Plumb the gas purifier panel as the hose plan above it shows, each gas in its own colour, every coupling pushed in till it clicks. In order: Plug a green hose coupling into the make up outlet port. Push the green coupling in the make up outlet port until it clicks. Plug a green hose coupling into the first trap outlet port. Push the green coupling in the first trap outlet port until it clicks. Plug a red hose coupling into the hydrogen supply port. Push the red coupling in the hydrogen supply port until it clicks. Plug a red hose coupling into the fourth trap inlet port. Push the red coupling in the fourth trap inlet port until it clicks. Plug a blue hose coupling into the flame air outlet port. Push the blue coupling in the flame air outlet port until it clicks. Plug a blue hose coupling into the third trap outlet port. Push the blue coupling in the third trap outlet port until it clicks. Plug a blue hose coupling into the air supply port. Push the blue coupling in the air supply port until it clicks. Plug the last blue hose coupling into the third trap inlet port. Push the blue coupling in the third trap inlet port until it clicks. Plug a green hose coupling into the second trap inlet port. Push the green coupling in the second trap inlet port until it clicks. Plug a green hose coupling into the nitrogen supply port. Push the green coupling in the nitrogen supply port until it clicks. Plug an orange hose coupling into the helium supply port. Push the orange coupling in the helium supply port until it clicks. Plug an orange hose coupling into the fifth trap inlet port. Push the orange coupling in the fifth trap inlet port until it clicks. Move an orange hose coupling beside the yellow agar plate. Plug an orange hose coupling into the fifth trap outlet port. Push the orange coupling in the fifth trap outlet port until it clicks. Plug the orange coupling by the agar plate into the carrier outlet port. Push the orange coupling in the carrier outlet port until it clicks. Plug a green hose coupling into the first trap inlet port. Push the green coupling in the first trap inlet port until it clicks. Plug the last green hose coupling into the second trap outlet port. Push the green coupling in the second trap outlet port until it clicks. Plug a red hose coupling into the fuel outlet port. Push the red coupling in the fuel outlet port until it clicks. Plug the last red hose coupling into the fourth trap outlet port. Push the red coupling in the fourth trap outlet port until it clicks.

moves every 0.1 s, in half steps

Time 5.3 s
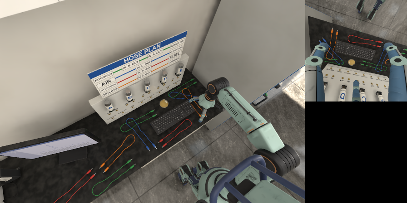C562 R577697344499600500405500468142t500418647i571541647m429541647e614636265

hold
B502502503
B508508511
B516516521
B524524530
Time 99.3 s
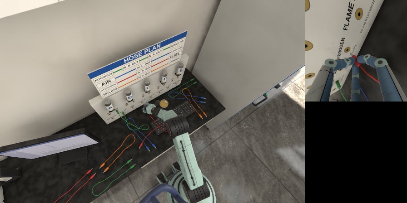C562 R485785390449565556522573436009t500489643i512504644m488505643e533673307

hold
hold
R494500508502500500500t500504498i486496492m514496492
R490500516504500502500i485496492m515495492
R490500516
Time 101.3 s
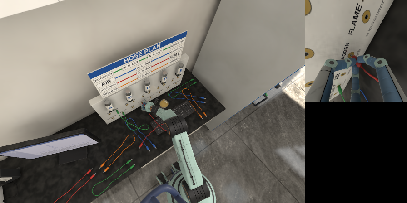C562 R482785395448564557521574437006t500492641i512504643m488505643e531677309

R490502512t500501500
R492502510m516495491
R496500506
Rm517495491
Ri483497491
hold
Rt500500501
Ri487496493m513496493
R498502502t500499500i495499498m505499498
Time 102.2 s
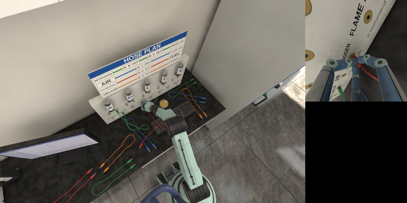C562 R481785396448563557521574437006t500493641i512504643m488505643e531677309

R500502498i501500500m499500500
R502502496t500499500i501501500m499501500
R504500492t500499500
R514498480
R520494470
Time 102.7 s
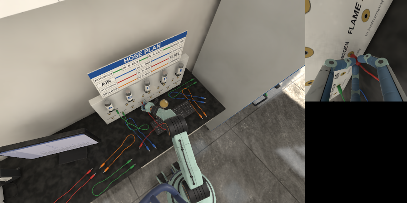C562 R483785393448563557521575437010t500491641i514505644m486506644e532676308

R516496478t500498500
R506498492t500494503i502503502m499502502
Rt500492504i503504502m497503502
Rt500496505i500502503m500501503
Rm501500502
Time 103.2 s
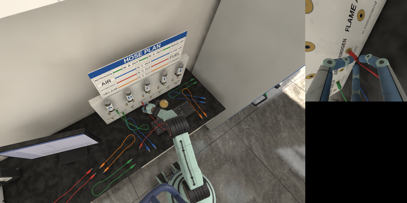C562 R485784391448563557521575437018t500484645i515508646m485508646e532674307

Rt500502501i497499501m503499501
Rt500505500i496498500m504498500
Rt500505500i495498500m505498500
Rt500504500i495498500m505497500
Rt500505500i495498500m505497500
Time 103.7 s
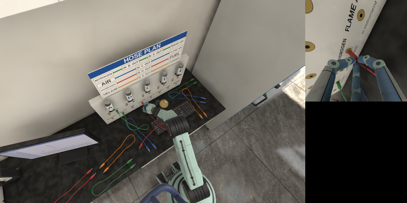C562 R485784391448563557521575437007t500490647i510506647m490506647e532674307

Rt500505500i495497500m505497500
Rt500505500i495497500m505497500
Rt500505500i495497499m506497499
Rt500506500i494496499m507496499
Rt500507499i493495498
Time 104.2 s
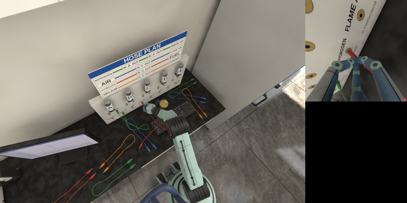C562 R485784390448563557521575437000t500494648i507505649m493505649e532674307

R498500502t500507496i491494495m509494495
R494498508t500514492i483489489m518489489
R490496516t500520488i476485482m525485482
R488494522
R486492524t500514493i482487488m519487487
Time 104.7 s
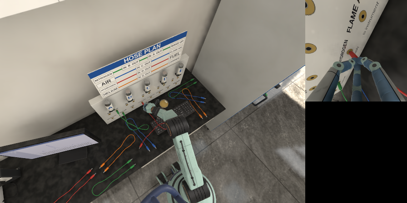C562 R484784392448564557522574436000t500497647i506506649m495507649e532674307

R484492526
R484492528t500513493i481485487m519484486
R486498524t500513492i479484486m520483485
R486496522t500513492i479483485m522481484
R486498522t500514491i478482483m523480483
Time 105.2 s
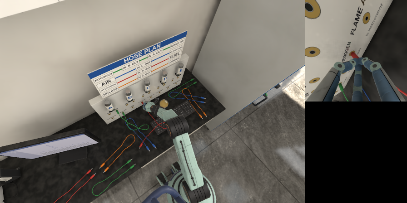C562 R483783394449565556522573436000t500499646i506509649m495510650e532675307

Rt500514491i477481482m524479482
Rt500515490i476480481m525478480
Rt500515490i475480480
hold
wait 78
R496500508t500513492i476482482m525481481
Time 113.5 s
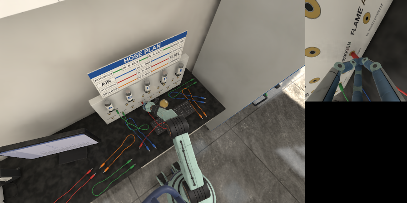C562 R483783394449565556522573436000t500500646i505509649m495510650e532675307

R506498494t500501496i488489489m513488488
R512492484t500486500i504499496m496498495
R516484476t500480500i513504498m487504497
R518480472i513505500m486505500
R516476474m489504501
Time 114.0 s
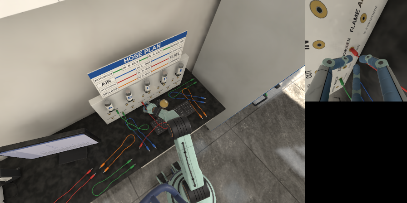C562 R487779388448563557521575437023t500480646i516510647m484510646e534670304

R512470480
R510468484i502501500
R506480490
hold
R500500502
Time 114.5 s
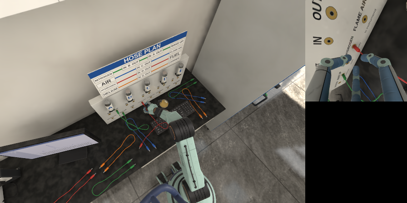C562 R489774385448563557521575437028t500478646i519511647m481511646e536664300

R500500502
R502498498
R506488486500492500500
R512476474502482498500
R514474466502472498500
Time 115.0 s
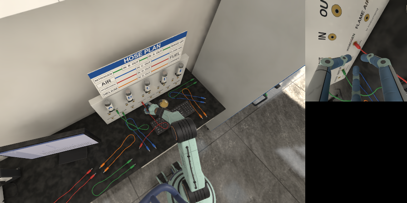C562 R490770381444563553528575440028t500478646i519511647m481511646e538661299

R512480462502466498500
R510486460502462498500
R506488458502460498500
R502492456502460498500
R502494456502462498500
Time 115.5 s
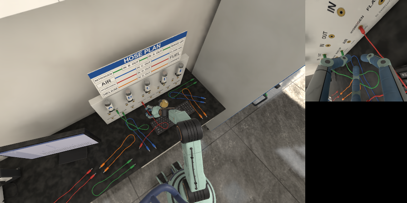C562 R492767369430564532548576456028t500478646i519511647m481511646e543658297

R500496456502462498500
R498500454502460498500
R498502452502460500500
R496504452504462500500
R494506450504462500500
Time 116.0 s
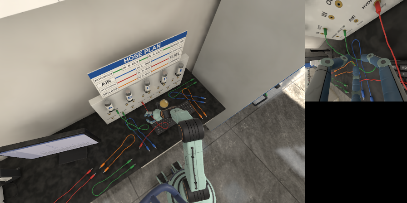C562 R491767357424564511560576476028t500478646i519511647m481511646e545658298

R492508450502460500500
R492510452502460500500
R492512450504462500500
R492514450504462500500
R492514452502462500500
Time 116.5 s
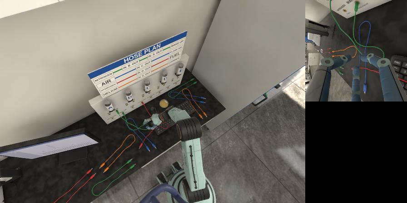C562 R489771341426565483565576505028t500478646i519511647m481511646e543661300

R490516454502462500500
R490520456504462502500
R490522456504462502500
R490522460502462502500
R490526460502462502500
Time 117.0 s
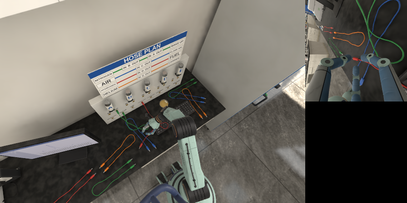C562 R486776328435565459558576530028t500478646i519511647m481511646e539666303

R490528464504462502500
R488530466504462502500
R488534470502464502500
R490540472502468502500
R490544474502472502500
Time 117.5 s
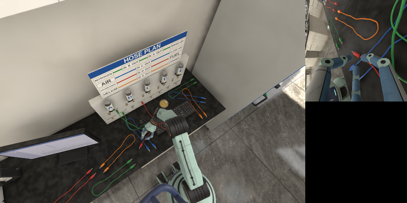C562 R484786319451565442543576549028t500478646i519511647m481511646e532674307

R492536482500482502500
R494528490500492500500
R498516496502496500500
R500510496
hold
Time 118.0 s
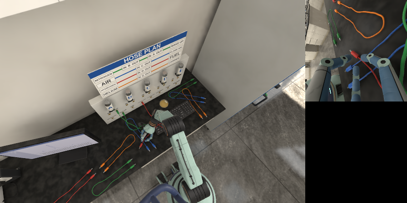C562 R483792316455565439539576552028t500478646i519511647m481511646e528679309

hold
hold
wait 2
R490508484500490500500
R482514468500482500500
R478516462498478500500
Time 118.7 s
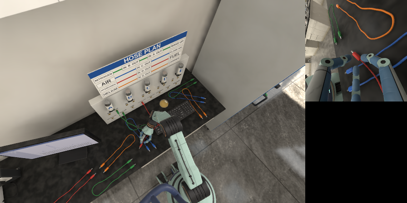C562 R481793313459565436535576555028t500478646i519511647m481511646e526680308

R480516464498478500500
R488520478500486500500
R496520494
R502518500
R502516500t500503500i497498500m503498500
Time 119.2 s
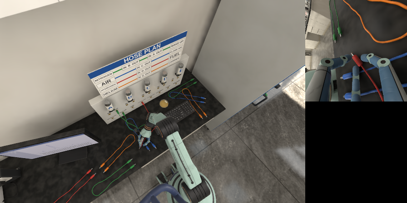C562 R478799308466565432529576558027t500478646i519510646m481510646e521685309

R500510500t500503499i495497498m504498499
R498508500t500507498i491497497m508497497
R498508500t500510496i487495494m513496494
R500508500i488496495m512496495
R500506500t500506498i490497496m511497496
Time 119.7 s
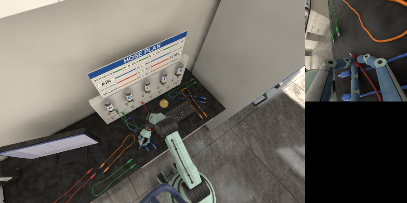C562 R478800308466565432529576558010t500488643i512504644m486503643e521686309

R498506500t500504498
R498508498i490498496m511499496
R500508498t500505498i490498496m511499496
hold
R498506498
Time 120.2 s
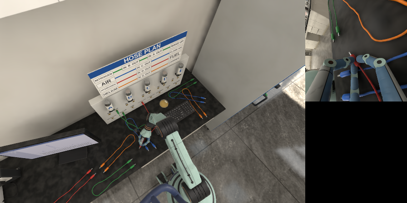C562 R478800308466565432529576558010t500487644i512502644m487502644e521687310

R498500498
R498492498
R498478498
R500466500t500504499i488497495m512498496
R500460500m512498495
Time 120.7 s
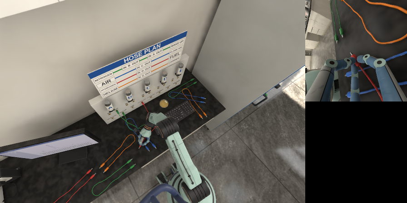C562 R478795308466565432529576558008t500491643i512504645m487503645e521683308

R500462500t500503499
R500476500
R500490500i488496494
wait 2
R500500500
hold
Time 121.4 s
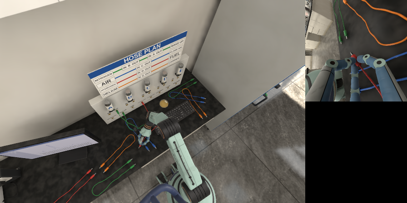C562 R478790308466565432529576558007t500491643i512504645m487503645e522679306

R500496502500502500500t500503498i487495493m513497493
R504480506500508500500t500504498i486495492m514496493
R508462510500518502500
R514454518500528504500
R520456526502534504500
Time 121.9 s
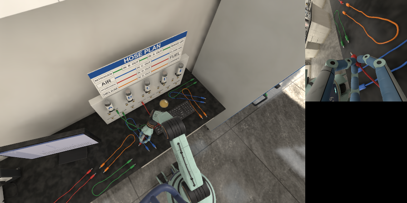C562 R480782311454564439537576553006t500492643i512504645m488503644e527672304

R524462534502536502500
R526466540500536502500
R530470544502536504500
R532472548502538504500
R534472556502538502500i485495492m514497493
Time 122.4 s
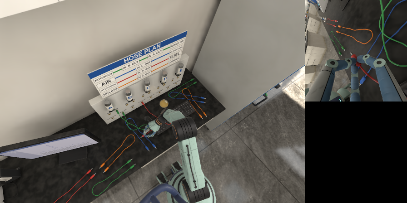C562 R488773324434564460551577538006t500492643i512504645m488502644e539663300

R536474560502538502500
R538476562504538502500
R540478564504538502500m514498493
R540478568504536502500
R540480572504538502500
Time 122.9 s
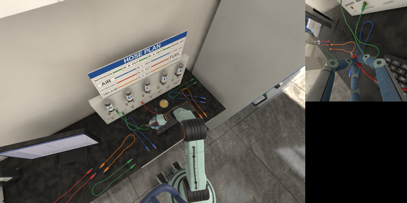C562 R498767343423563488560577520006t500492643i512504645m488503644e548658298

R540482574504538502500
R542482574504538500500
R542484576506538500500
R540486574506538500500
R538488574504538500500
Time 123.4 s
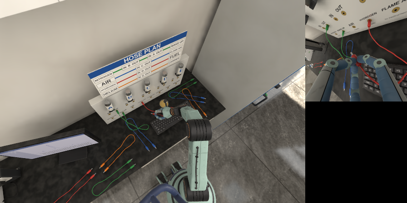C562 R510762364424562518563577501006t500492643i512504645m488503644e554657298

R536488576504538500500
R534490574504538500500
R532490574506538498500
R528492572506538498500
R524494570504538498500
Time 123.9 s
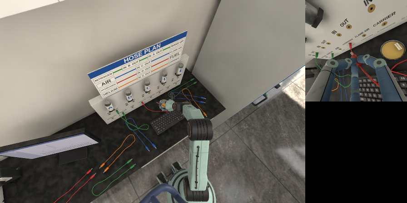C562 R519759386435561546560578481006t500492643i512504645m488503644e555657298

R520498566504540498500
R516498564506540498500
R512498564506538496500
R508502562504538496500
R500506558502534496500
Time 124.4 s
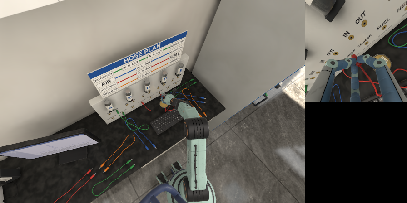C562 R524759404457560567552577464006t500492643i512504645m488503644e552660300

R496508554502528496500m514499493
R492508542504518498500
R488508528502510498500
R490504516
R494502508500502500500
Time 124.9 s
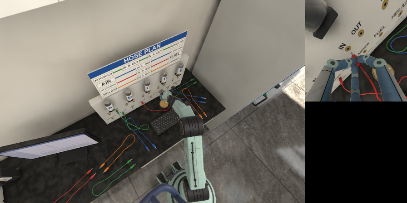C562 R523761412466560572548577458006t500492643i512504645m488503644e548664304

R498500504502502500500
hold
hold
hold
hold
R494498506t500505497i482493489m517497491
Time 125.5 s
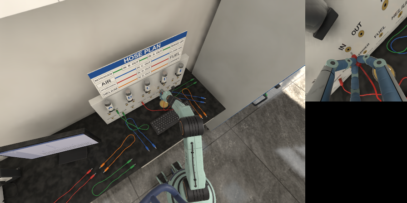C562 R522761413467560573548577458006t500492643i512504645m488503644e548664304

R490498512i481493489m518497491
R490500514
R492500512m518496490
R496500508
R498500506
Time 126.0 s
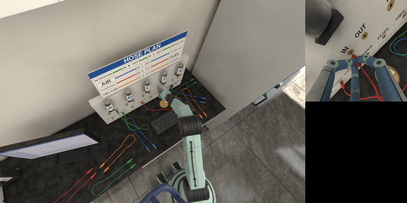C562 R520761416467560573548577458005t500493642i512504645m488503644e547666305

R498500504
R498500504
Rt500504498i481494488
Rm519497490
hold
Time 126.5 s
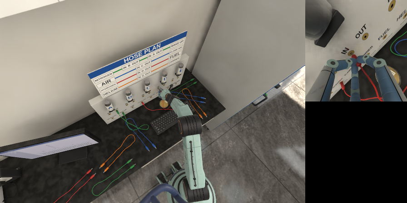C562 R520761417467560573548577459005t500493642i511504644m488503644e547666306

hold
R498500502
R496500504
R496500506
R494500510
R492502512t500503499
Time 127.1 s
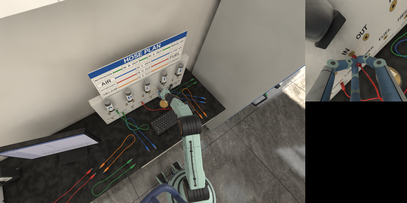C562 R519761418467560573548577458004t500494642i511504644m488503644e547667306

R492502512
Rt500502499m519495489
Ri480495489
hold
hold
R498502502t500501500i489497495m510497495
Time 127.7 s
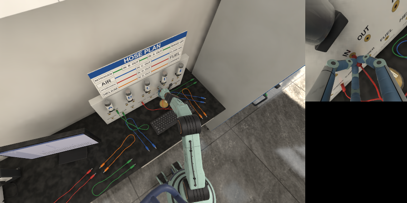C562 R519761419467560573548577458004t500494642i511504644m488504644e546668307

R500502498t500500501i500499500m501500500
R502502496t500498500i502501500m498501500
R504502494t500496500i503502500m497502500
R512500480
R518498470
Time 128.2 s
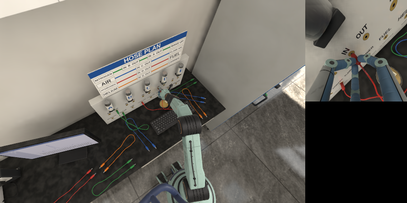C562 R520761416467560573548577458011t500491642i515505645m485505645e547666306

R512496478t500496501i501502500m499502500
Rt500494503i502503501m499503501
Rt500493503i502504501m498503501
Rt500498504i498501502m502501502
Rt500501502
